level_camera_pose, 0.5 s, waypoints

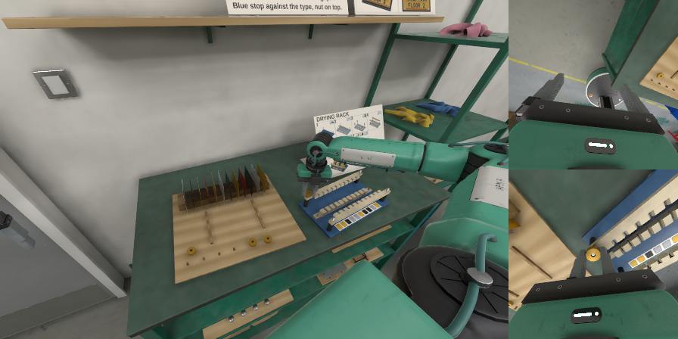R 211 537 536, 0 100 0, 100 0 -5, 26. L -508 362 186, 0 100 0, 85 0 53, 110. Base. Head -32 38. Camera 625, 0 62 78, 100 0 0
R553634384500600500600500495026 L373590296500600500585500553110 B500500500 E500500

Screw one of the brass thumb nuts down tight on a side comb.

R553635384500600500538500408016 L373590297
